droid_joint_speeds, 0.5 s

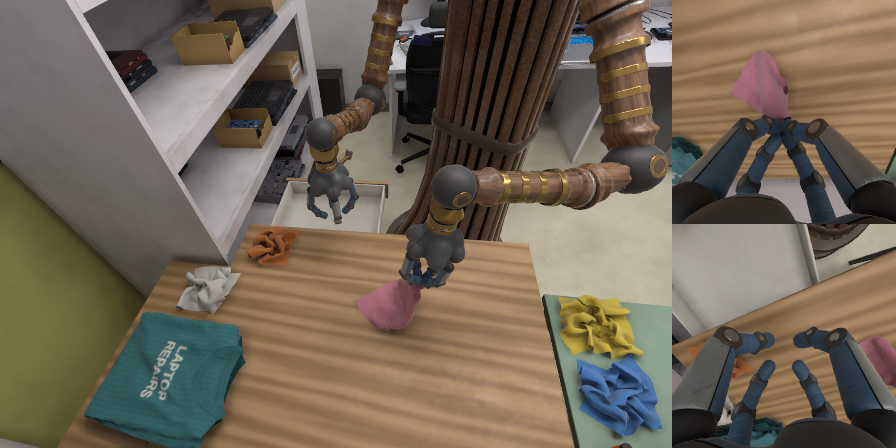R joints 13 15 -38 101 10 -113 -32, 585 -66 937, 0 0 -100, 50 87 0, 44, tips 0 -32 179, 32 0 179, 0 32 179, -32 0 179. L joints 72 40 -92 111 39 -97 14, 608 294 973, 14 -4 -99, -94 32 -15, 5, tips 0 8 178, 13 -4 180, -1 -16 173, -8 -4 177. Torso joints 543. Base. Camera 1010 542 1699, -38 -55 -74, -74 66 -11

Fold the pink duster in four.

[0.00, 0.00, 0.00, 0.00, 0.00, 0.00, 0.00, 0.77, 0.000, 0.000, 0.000, 0.000, 0.000, 0.000, 0.000, 0.000, 0.000, 0.000, 0.000, 0.000, -0.28, 0.10, 0.30, -0.08, 0.04, 0.00, 0.14, 1.00, 0.000, 0.000, 0.000, 0.000, 0.000, 0.000, 0.000, 0.000, 0.000, 0.000, 0.000, 0.000, 0.000, 0.000, 0.000, 0.000]
